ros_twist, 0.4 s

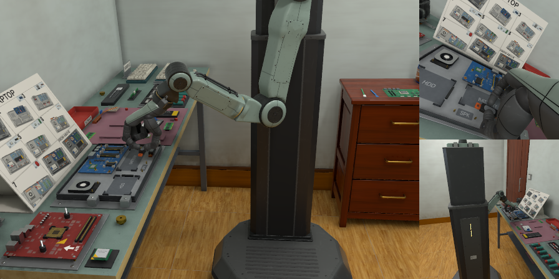R 294 -460 52, 11 0 -99, -18 -98 -2, 3, tips 22 39 129, 25 69 130, 8 54 75, -13 52 67. Base. Camera 1442 -106 618, -90 -11 -41, -11 99 -4

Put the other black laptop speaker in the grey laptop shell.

twist: {linear: {x: 0.090, y: 0.021, z: -0.045}, angular: {x: 0.00, y: -0.03, z: 0.26}}
gripper: {position: 0.000}
thumb: {thumb_x: 0.000, thumb_y: 0.000, thumb_z: 0.000}
index: {index_x: 0.000, index_y: 0.000, index_z: 0.000}
middle: {middle_x: 0.000, middle_y: 0.000, middle_z: 0.000}
ring: {ring_x: 0.000, ring_y: 0.000, ring_z: 0.000}
cmd_vel: {linear: {x: 0.000, y: 0.000}, angular: {z: 0.000}}
